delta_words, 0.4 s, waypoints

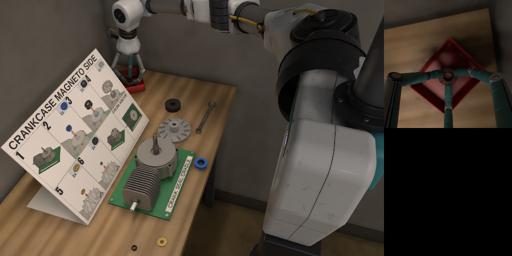R -240 786 1043, -11 99 9, 85 5 52, 25, tips 0 -18 197, 17 9 198, -16 11 199. Base. Camera 815, 0 71 70, 100 0 0

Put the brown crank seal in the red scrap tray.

R right 0 open 22t500489502i509506501m490504501 B500500500
